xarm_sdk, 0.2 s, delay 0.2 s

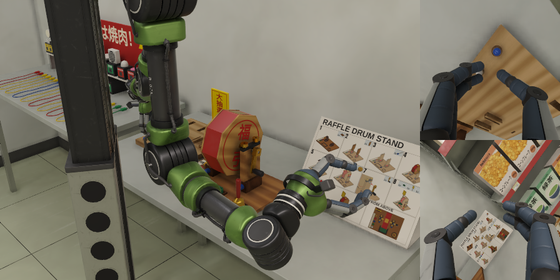R 433 -420 421, 97 25 -4, 15 -69 -71, 42, tips 0 -30 145, 12 29 147, -12 29 147. L 27 711 80, 1 -2 -100, 36 93 -1, 21, tips 0 20 145, 12 -18 146, -12 -18 146. Base. Camera 43 -1184 905, 12 90 -43, 99 -15 -3
right.set_servo_cartesian([432.7, -419.9, 421.2, -93.5, -44.7, -73.1])
right.set_gripper_position(284)
right.move_thumb(0.0, -30.5, 145.0)
right.move_index(11.5, 28.6, 146.6)
right.move_middle(-11.5, 29.0, 146.9)
left.set_servo_cartesian([26.7, 711.2, 80.1, -179.2, 0.8, 158.6])
left.set_gripper_position(139)
left.move_thumb(0.0, 19.6, 145.2)
left.move_index(11.5, -17.8, 146.2)
left.move_middle(-11.5, -18.5, 146.2)
base.move(0.0, 0.0, 0.0)

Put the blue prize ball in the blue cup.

right.set_servo_cartesian([432.7, -419.9, 421.2, -93.5, -44.6, -73.1])
right.set_gripper_position(283)
right.move_thumb(0.0, -30.4, 145.1)
right.move_index(11.5, 28.6, 146.5)
right.move_middle(-11.5, 29.5, 147.0)
left.set_servo_cartesian([7.3, 734.2, 77.8, -179.9, 0.1, 165.2])
left.set_gripper_position(141)
left.move_thumb(0.0, 19.2, 145.1)
left.move_index(11.5, -18.1, 146.3)
left.move_middle(-11.5, -19.0, 146.2)
base.move(0.0, 0.1, 0.0)
